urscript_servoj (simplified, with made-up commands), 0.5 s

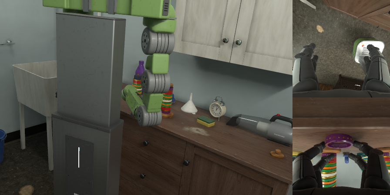R joints -44 -7 5 99 112 86 128, 498 -26 29, 74 -20 -64, 26 97 0, 65, tips 18 -45 146, 18 36 147, -18 27 145, -18 -27 145. L joints 45 -14 54 67 52 -137 97, 364 478 59, 0 0 -100, 0 -100 0, 126, tips 18 74 147, 18 -74 147, -18 -74 147, -18 74 147. Torso joints 735. Base. Camera -987 -583 646, 89 34 -31, 39 -92 9
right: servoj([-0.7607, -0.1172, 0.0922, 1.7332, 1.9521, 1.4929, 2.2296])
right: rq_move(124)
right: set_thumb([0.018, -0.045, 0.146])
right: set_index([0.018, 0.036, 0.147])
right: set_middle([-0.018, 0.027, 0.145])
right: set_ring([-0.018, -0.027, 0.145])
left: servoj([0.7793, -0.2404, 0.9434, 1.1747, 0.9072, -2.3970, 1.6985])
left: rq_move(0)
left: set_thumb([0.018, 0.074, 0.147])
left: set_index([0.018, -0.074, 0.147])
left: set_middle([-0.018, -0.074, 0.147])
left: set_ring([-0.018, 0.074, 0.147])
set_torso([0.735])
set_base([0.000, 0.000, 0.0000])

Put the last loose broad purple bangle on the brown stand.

right: servoj([-0.7621, -0.1223, 0.1088, 1.7549, 1.9463, 1.5246, 2.1947])
right: rq_move(154)
right: set_thumb([0.018, -0.041, 0.146])
right: set_index([0.018, 0.030, 0.146])
right: set_middle([-0.018, 0.030, 0.146])
right: set_ring([-0.018, -0.030, 0.146])
set_base([0.000, 0.000, -0.0001])
